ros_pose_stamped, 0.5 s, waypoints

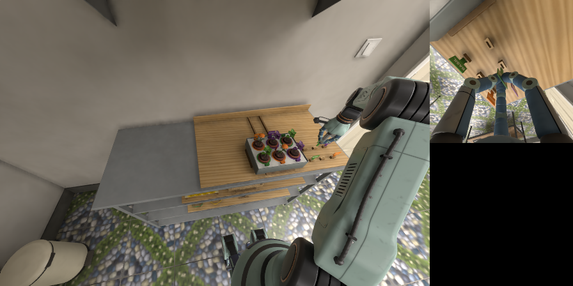R 415 -427 87, 1 1 -100, 49 -87 0, 0, tips 0 -7 146, 8 4 147, -6 3 146. Base. Camera 48 198 668, 60 -10 -79, -16 -99 0
pose: {position: {x: 0.4148, y: -0.4267, z: 0.0870}, orientation: {x: -0.967, y: -0.256, z: -0.005, w: 0.003}}
gripper: {position: 0.0000}
thumb: {thumb_x: 0.0000, thumb_y: -0.0072, thumb_z: 0.1459}
index: {index_x: 0.0081, index_y: 0.0045, index_z: 0.1468}
middle: {middle_x: -0.0061, middle_y: 0.0029, middle_z: 0.1462}
base: {forward: 0.0000, left: 0.0000, turn_left: 0.000}

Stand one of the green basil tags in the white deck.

pose: {position: {x: 0.4409, y: -0.3667, z: 0.1550}, orientation: {x: -0.966, y: -0.260, z: -0.005, w: 0.003}}
thumb: {thumb_x: 0.0000, thumb_y: 0.0016, thumb_z: 0.1409}
index: {index_x: -0.0066, index_y: -0.0042, index_z: 0.1376}
middle: {middle_x: 0.0072, middle_y: -0.0037, middle_z: 0.1380}
base: {forward: 0.0000, left: -0.0001, turn_left: 0.000}
